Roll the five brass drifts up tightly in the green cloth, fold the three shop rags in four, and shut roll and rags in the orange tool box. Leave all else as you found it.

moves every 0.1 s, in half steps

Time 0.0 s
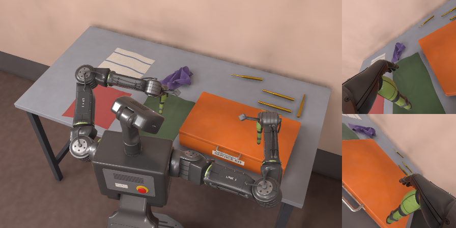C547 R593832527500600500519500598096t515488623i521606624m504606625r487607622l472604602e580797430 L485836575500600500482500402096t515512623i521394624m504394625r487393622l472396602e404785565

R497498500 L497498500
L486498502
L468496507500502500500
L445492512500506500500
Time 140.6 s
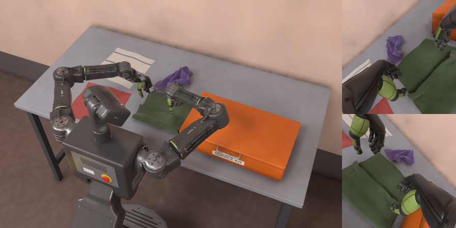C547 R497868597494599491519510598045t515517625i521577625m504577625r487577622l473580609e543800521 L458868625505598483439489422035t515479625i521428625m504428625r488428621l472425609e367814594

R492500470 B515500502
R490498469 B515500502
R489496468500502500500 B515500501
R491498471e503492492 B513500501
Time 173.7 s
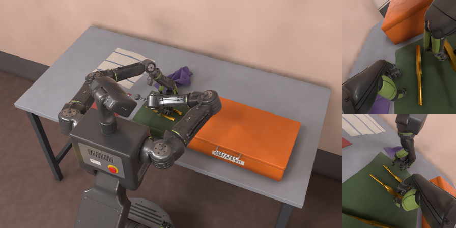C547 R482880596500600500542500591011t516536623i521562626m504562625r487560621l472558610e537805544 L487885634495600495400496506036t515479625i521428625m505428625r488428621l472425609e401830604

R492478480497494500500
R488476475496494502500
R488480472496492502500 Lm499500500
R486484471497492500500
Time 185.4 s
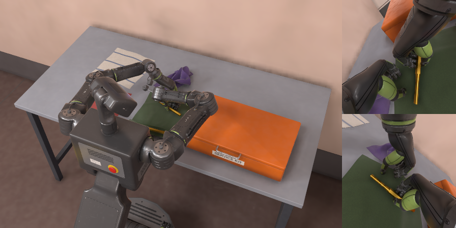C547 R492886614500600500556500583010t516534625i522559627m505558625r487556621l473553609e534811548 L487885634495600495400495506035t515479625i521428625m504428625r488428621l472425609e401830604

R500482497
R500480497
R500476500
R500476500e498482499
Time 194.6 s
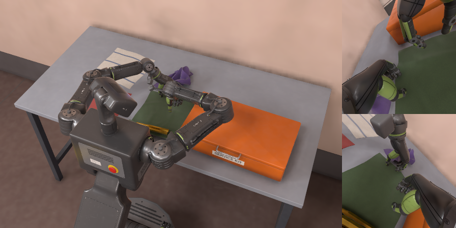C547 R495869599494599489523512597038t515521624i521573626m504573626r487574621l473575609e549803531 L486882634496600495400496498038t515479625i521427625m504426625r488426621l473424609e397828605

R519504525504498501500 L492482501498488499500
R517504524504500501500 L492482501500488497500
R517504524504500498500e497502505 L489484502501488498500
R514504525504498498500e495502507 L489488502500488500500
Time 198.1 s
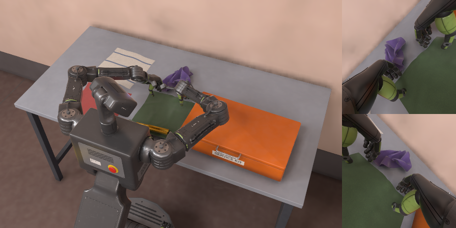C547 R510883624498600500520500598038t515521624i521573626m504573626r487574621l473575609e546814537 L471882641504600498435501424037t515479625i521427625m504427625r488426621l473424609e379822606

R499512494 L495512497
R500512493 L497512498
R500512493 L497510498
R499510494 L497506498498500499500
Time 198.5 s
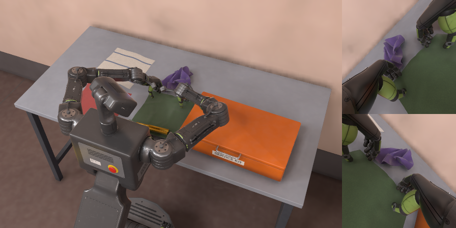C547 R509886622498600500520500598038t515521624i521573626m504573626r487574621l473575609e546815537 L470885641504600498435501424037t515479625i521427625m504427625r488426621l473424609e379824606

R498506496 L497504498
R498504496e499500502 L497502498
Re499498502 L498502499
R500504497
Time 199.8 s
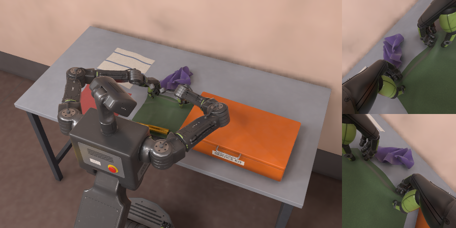C547 R509887621498600501520499598021t515528624i521563626m504564625r487566621l473567609e547815536 L469886639505600497435501424020t515470625i521436625m504435625r488433621l473434609e377824605

R500504490t500504500i500493499m500496500r500496500l500494500 L495500494t500495500i500505500m500505500r500504500l500505500
R500504490t500504500i500494499m500496500r500496500l500494500 L495500494t500495500i500505500m500505500r500504500l500505500
R500504490t500504500i500495500m500496500r500496500l500494500 L495500494t500495500i500505500m500505500r500504500l500505500
R500504490t500504500i500495500m500496500r500496500l500494500 L495500494t500495500i500506500m500505500r500504500l500505500
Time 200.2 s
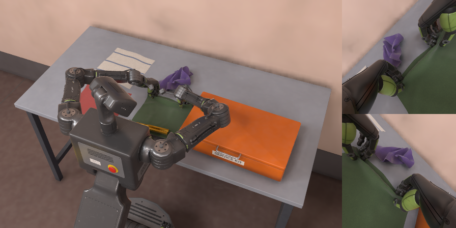C547 R508887619498600501520500598010t515533624i521557625m504559625r487562621l472560610e547815535 L468886638505600497435501424008t515465625i521442626m504440625r488438621l473440609e376824605

R500504490t500504500i500495500m500496500r500496500l500494500 L495500494t500495500i500506500m500505500r500504500l500505500
Rt500504500i500494499m500496500r500496500l500494500 Lt500495500i500506500m500505500r500504500l500505500
Rt500504500i499494499m500496500r500496500l500494500 L497500498t500494500i500507499m500505500r500504500l500505500
Rt500504500i499494499m500496500r500495500l500495500 Lt499493499i500507498m500505500r500504500l500505500
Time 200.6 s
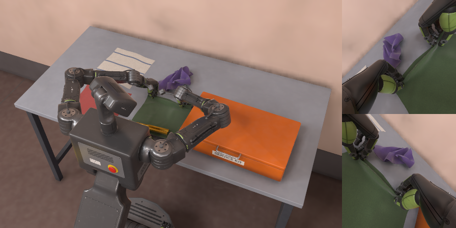C547 R508887619498600501519499598002t515537624i522553626m504555625r487557621l472553610e548815535 L468885637505600497435501424000t516461625i522447626m504445626r488443621l472446609e375824605

Rt500505500m500496500r500495500 Lm500506500r500504500l500505500
Rt500506500i500494499m500495500r500495500 Lt500497498i499504498m500504499r500504500
Rt500502499i500496499m500495500r500495500 Lt501487496i498509497m500504498r500507500
Rt501504499m500499500r500495500 Lt502477491i498514495m500506496
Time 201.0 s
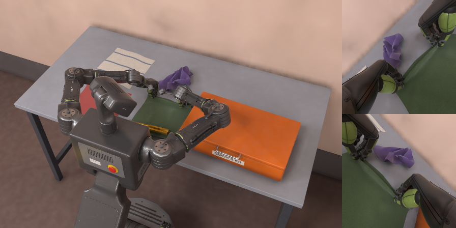C547 R508886619498600501519499598000t514537626i522551626m504552626r487551622l472549610e548815535 L468885637505600497435501424000t515461625i522448626m504447626r488449622l472451609e375824605

Rt502515495i499492497m500497498 Lt503470487i498518493m501508496
Rt503525491i498487495m500495497
Rt504531487i498483493m500493496
hold
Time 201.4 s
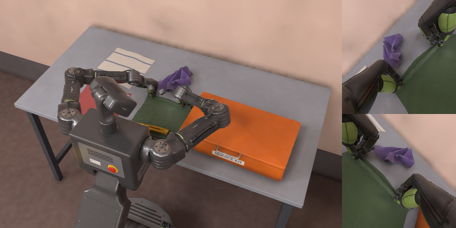C547 R508887619498600501519500598000t514539625i520552626m504552625r487547622l472549610e548815535 L468885637505600497435501424000t512460625i516448626m505447626r488453621l472451609e375824605

Li503518493m500508496
Rt505529487
hold
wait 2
R505500493 L497496498
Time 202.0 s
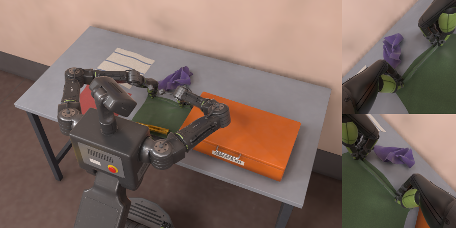C547 R508887618498600501519500598000t512539625i517552626m504552625r487547622l472549610e548815535 L468885637505600497435501424000t514460625i519448626m504448626r488453621l472451609e375824605

R503494492 L498490496
R501486491500500500500 L497482493498500499500m500507496
R498478489500500503500 L497474490
R496474488 L495470489
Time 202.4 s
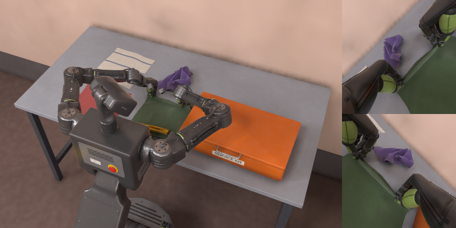C547 R508884617497600501519500598000t512539625i517552626m504552625r487547622l472549610e549814534 L467883636505600496435500424000t514460625i519448626m504448625r488453621l472451609e374823605

R496472488e505484493 L495470489
R496474488e505482493 L496474488498500499500
R496476488e502484494 L496476488
R496476488e503484492 L494474488e494488498
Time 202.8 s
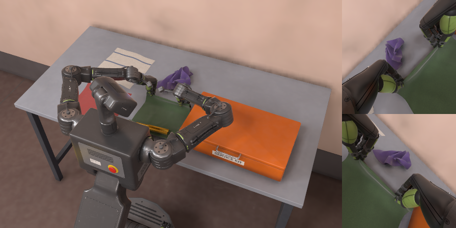C547 R507879615497600501520500598000t512539625i517552626m504552625r487547622l472549610e550811532 L466877633506600496435500424000t514460625i519448626m504448625r488453621l472451609e372821605

R496476485 L493474485e493480500
R495470487 L495470487
R494480484 L494480484
R494476484 L495476487
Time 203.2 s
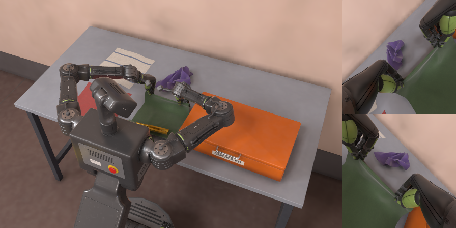C547 R505874612497600501520500598000t512539625i517552626m504552625r487547622l472549610e551808531 L465872630506600496435500424000t514460625i519448626m504448625r488453621l472451609e371817605

R494476484 L493476485
R494480484 L493480485
R495482487 L495482487
R497486490 L495486489
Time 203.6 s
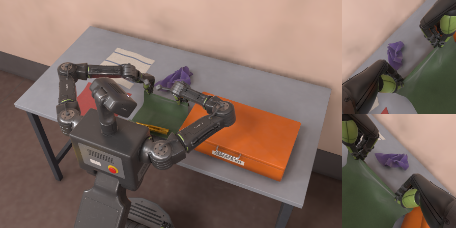C547 R504870609497600501519500598000t512539625i517552626m504552625r487547622l472549610e552806529 L464869628506600496435500424000t514460625i519448626m504448625r488453621l472451609e369816604

R497490493 L497488493
L498494496
hold
R500498497
hold
R500496497
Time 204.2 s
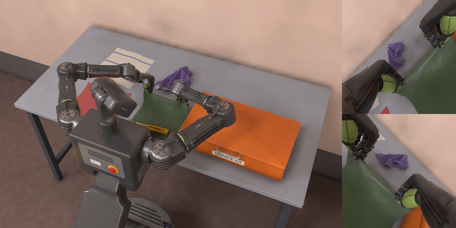C547 R504869609497600501519500598000t512539625i517552626m504552625r487547622l472549610e552805529 L464867627506600496435500424000t514460625i519448626m504448625r488453621l472451609e369815604

R499490494 L498492496
R497484490 L497486490
R495476487 L495478487
R494472484 L493474483
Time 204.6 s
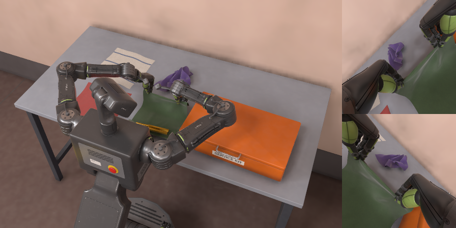C547 R503867608497600501519500598000t512539625i517552626m504552625r487547622l472549610e552804528 L464866626506600496435500424000t514460625i519448626m504448625r488453621l472451609e368814604

R494470481 L491474481
R492470480e501478491 L491474481
R491472479 L491476479
R493474478 L491476479
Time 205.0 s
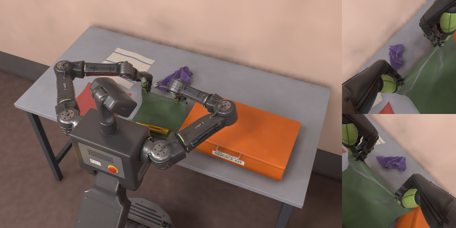C547 R502860603497600501520500598000t512539625i517552626m504552625r487547622l472549610e553800525 L462860622506600496435501424000t514460625i519448626m504448625r488453621l472451609e366812604

R492478477 L489478478
R492478477 L489480478
R491480474 L488482475
R491480474 L490482473
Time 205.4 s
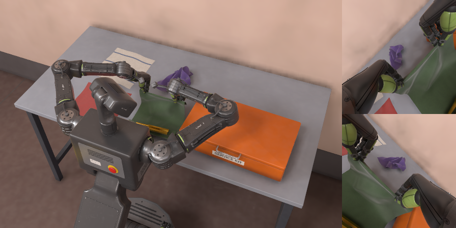C547 R500856599496600501520500598000t512539625i517552626m504552625r487547622l472549610e554798523 L460856617506600496435500424000t514460625i519448626m504448625r488453621l472451609e364810603

R490482473 L487482474
R488484472 L487484474
R490486473 L487486474e491488496
R492488477 L490490476e492488497
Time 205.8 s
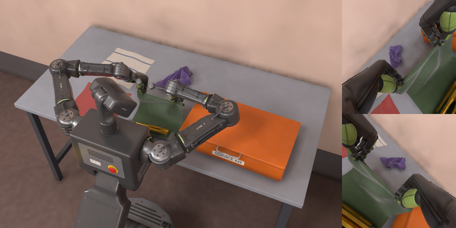C547 R497853593496600501520500598000t512539625i517552626m504552625r487547622l472549610e554796521 L457853612506600496435501424000t514460625i519448626m504448625r488453621l472451609e362808602

R494492484 L493492483
R496494488 L495494487
L496496492
hold
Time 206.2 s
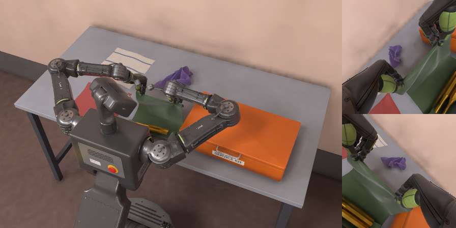C547 R496852591496600501520500598000t512539625i517552626m504552625r487547622l472549610e554795520 L456852609506600496435501424000t514460625i519448626m504448625r488453621l472451609e361807602

R500498497
hold
hold
B499500500
B490500500
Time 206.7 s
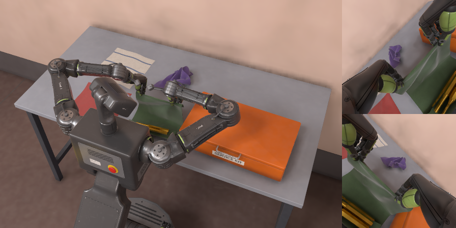C547 R496852591496600501519500598000t512539625i517552626m504552625r487547622l472549610e554795520 L456852609506600496435500424000t514460625i519448626m504448625r488453621l472451609e361807601

B476500500
B461500500
B450500500
B444499500
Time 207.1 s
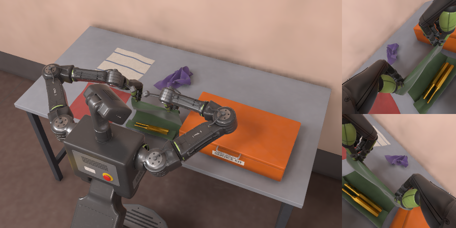C547 R490852577496600500519500598000t512539625i517552626m504552625r487547622l472549610e549795506 L450852595506600495435500424000t514460625i519448626m504448625r488453621l472451609e355807588

B445499500
B452500500
B464500500
B478500500
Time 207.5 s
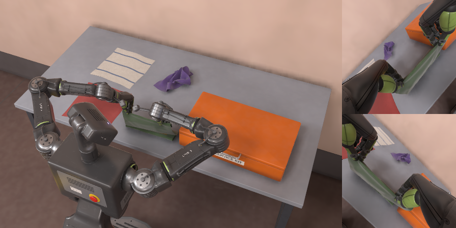C547 R482851558496600501520499598000t512539625i517552626m504552625r487547622l472549610e540795487 L442851576506600496435501424000t514460625i519448626m504448625r488453621l472451609e347807569

hold
hold
hold
hold
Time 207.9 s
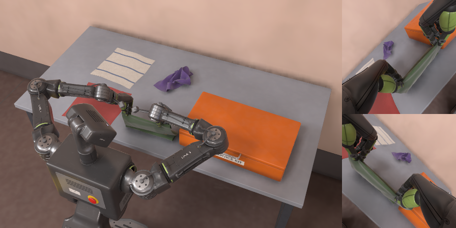C547 R482852556496600500520500598000t512539625i517552626m504552625r487547622l472549610e540795486 L442852574506600495435500424000t514460625i519448626m504448625r488453621l472451609e346807567

R499496494
hold
hold
hold
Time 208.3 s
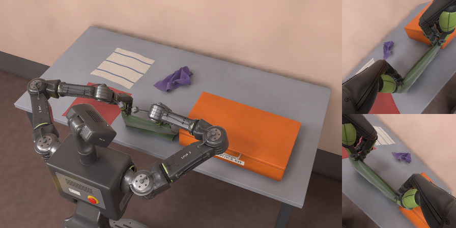C547 R481852556496600501519500598000t512539625i517552626m504552625r487547622l472549610e540795485 L441852574506600496435501424000t514460625i519448626m504448625r488453621l472451609e346807567

R498502496 L498502496
R496506492 L495506489
R495510487 L493512485
R493514483 L492516484
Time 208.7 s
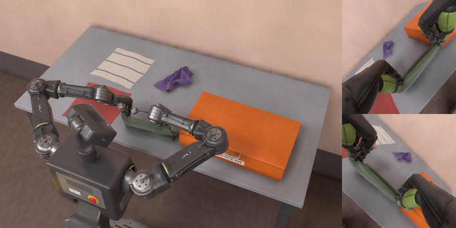C547 R481853554496600501520500598000t512539625i517552626m504552625r487547622l472549610e540796486 L441853572506600496435500424000t514460625i519448626m504448625r488453621l472451609e345808567

R493516483 L490518483
R493514485 L490518483
R493516485 L492518484
R493516485 L492518484
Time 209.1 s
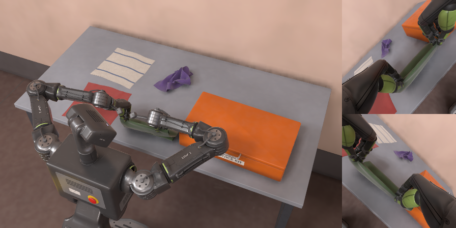C547 R479857551496600501519500598000t512539625i517552626m504552625r487547622l472549610e540798486 L439857569506600496435500424000t514460625i519448626m504448625r488453621l472451609e344810566

R493518485 L492518484
R493518485 L492520484
R495518487 L492520487
R495518487 L492520487
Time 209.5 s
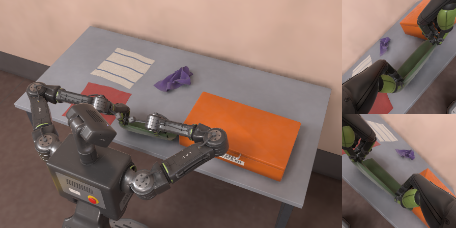C547 R478861549497600501519500598000t512539625i517552626m504552625r487547622l472549610e540800487 L437862566506600496435500424000t514460625i519448626m504448625r488453621l472451609e343812566

R495518487 L494520488
R496518488 L495520487
R495520489 L494520488
R495520489e499506504 L494520488
